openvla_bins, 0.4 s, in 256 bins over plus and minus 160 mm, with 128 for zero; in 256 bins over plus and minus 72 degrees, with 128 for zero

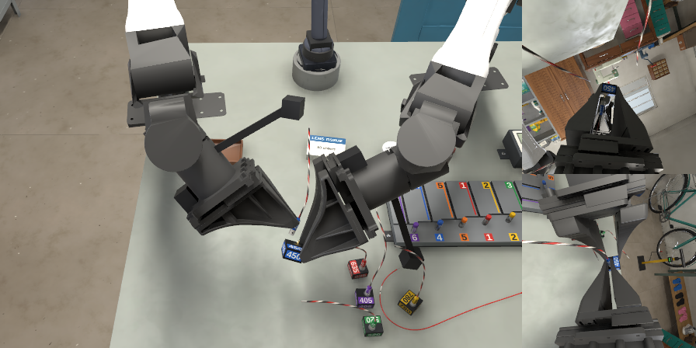R 36 55 600, 60 76 26, 3 30 -95, 6. L 60 97 610, -88 45 13, 2 31 -95, 24. Camera 692, -1 -61 -79

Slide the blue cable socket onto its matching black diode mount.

128 128 127 128 129 128 3 127 127 128 128 128 129 47
